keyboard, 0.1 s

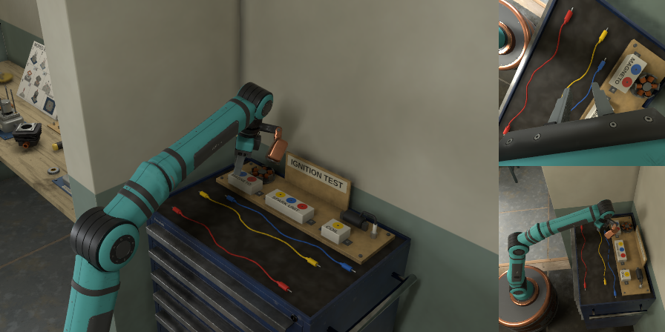R -24 814 1389, -20 98 8, 3 -8 100, 35. Camera 991, 1 50 86, 100 -1 0

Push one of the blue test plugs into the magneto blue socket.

> f10 w6 e4 j1 x6
